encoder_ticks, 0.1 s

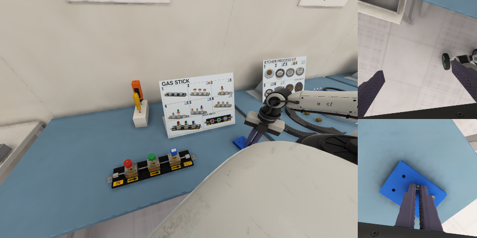R joints 73 124 -96 118 -91 68 -111, 174 -559 889, 0 0 -100, -97 -25 0, 8. L joints 11 129 -2 91 129 -98 0, 329 501 1210, 0 0 -100, 0 -100 0, 128. Torso joints 394. Base. Head -41 41. Camera 133 -56 1371, 56 -50 -66, -66 -75 0
2878,3457,954,3390,1014,2818,786,8,2170,3512,2025,3085,3512,929,2044,128,394,0,0,2048,1578,2518

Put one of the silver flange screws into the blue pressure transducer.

2877,3462,967,3393,1020,2827,785,5,2170,3512,2024,3086,3512,929,2044,128,394,0,0,2048,1579,2518
